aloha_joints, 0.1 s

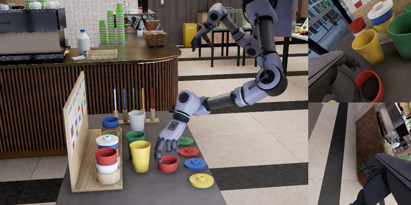R joints 15 32 132 -164 115 -171, 420 -300 335, -12 -29 -95, 99 -8 -10, 96, tips 15 -12 123, 26 105 124, 5 106 125, -16 106 122, -40 102 103. L joints -26 35 97 -7 -64 90, 292 556 59, 0 0 -100, -34 -94 0, 93, tips 15 7 124, 25 -101 125, 5 -101 125, -11 -40 66, -27 -37 59. Torso joints 594. Base. Camera -201 1726 670, 40 -86 -30, -91 -42 -2
[-0.452, 0.607, 1.685, -0.116, -1.119, 1.575, 0.97, 0.015, 0.007, 0.124, 0.025, -0.101, 0.125, 0.005, -0.101, 0.125, -0.011, -0.040, 0.066, -0.027, -0.037, 0.059, 0.266, 0.555, 2.304, -2.863, 2.013, -2.979, 1.00, 0.015, -0.012, 0.123, 0.026, 0.105, 0.124, 0.005, 0.106, 0.125, -0.016, 0.106, 0.122, -0.040, 0.102, 0.103, 0.594, 0.000, 0.000, 0.000]

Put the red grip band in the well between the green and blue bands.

[-0.415, 0.554, 1.597, -0.162, -1.060, 1.558, 0.85, 0.015, 0.001, 0.124, 0.024, -0.093, 0.125, 0.005, -0.094, 0.125, -0.012, -0.040, 0.065, -0.027, -0.037, 0.059, 0.266, 0.553, 2.304, -2.863, 2.014, -2.979, 1.00, 0.015, -0.012, 0.123, 0.026, 0.105, 0.124, 0.005, 0.106, 0.125, -0.016, 0.106, 0.122, -0.040, 0.102, 0.103, 0.594, 0.000, 0.000, 0.000]
